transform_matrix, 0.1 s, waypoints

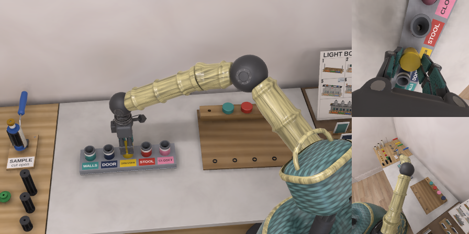R 835 118 94, 0 0 -100, -86 52 0, 47. Base. Camera -207 633 1551, 54 -39 -75, -59 -81 0
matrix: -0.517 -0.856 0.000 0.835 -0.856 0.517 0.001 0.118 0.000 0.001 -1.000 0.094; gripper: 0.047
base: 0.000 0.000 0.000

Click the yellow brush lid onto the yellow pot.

matrix: -0.517 -0.856 -0.001 0.836 -0.856 0.517 0.001 0.118 0.000 0.001 -1.000 0.080; gripper: 0.040
base: 0.000 0.000 0.001
